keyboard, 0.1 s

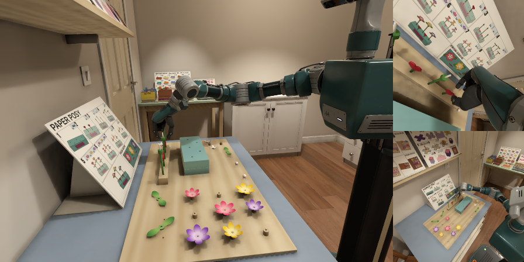R -144 296 817, -1 98 20, -100 1 -10, 11, tips 15 28 124, 16 63 125, 6 44 74, -10 40 66, -22 39 59. Base. Camera 404, -1 32 95, 100 3 0

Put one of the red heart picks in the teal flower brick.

> x4 thumb 0 3 -1 index 0 -2 0 ring 0 0 -1
